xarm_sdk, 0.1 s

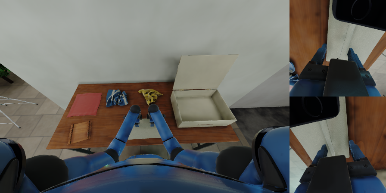R 444 -80 40, 2 0 -100, 100 0 2, 73. L 444 51 41, 1 0 -100, -100 0 -1, 71. Base. Camera 104 -3 874, 60 -2 -80, -4 -100 0
right.set_servo_cartesian([444.1, -80.1, 40.3, 179.1, 0.1, 90.2])
right.set_gripper_position(663)
left.set_servo_cartesian([443.6, 51.1, 40.6, -179.2, 0.1, -90.3])
left.set_gripper_position(641)
base.move(0.0, 0.0, 0.0)

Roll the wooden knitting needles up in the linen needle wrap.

right.set_servo_cartesian([446.6, -80.3, 26.0, 180.1, 0.0, 90.2])
left.set_servo_cartesian([447.0, 50.9, 26.3, -180.2, 0.2, -89.8])
left.set_gripper_position(668)
base.move(-0.1, 0.2, 0.0)
